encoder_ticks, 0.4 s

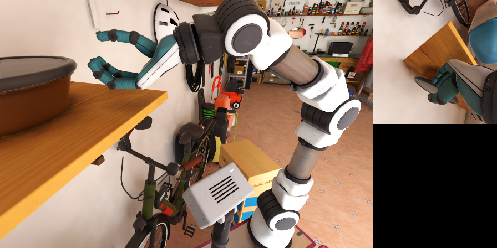R joints -67 -10 17 73 -26 48 -154, 395 392 1628, 43 84 34, 17 30 -94, 28, tips 15 25 124, 21 68 125, 4 68 125, -12 69 122. Camera 22 412 1666, 79 -39 -48, -45 -89 -1
1283,1937,2237,2882,1749,2597,301,28,15,25,124,21,68,125,4,68,125,-12,69,122

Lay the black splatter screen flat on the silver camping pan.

1244,1854,2191,2898,1789,2658,262,28,15,25,124,21,68,125,4,69,125,-12,70,122
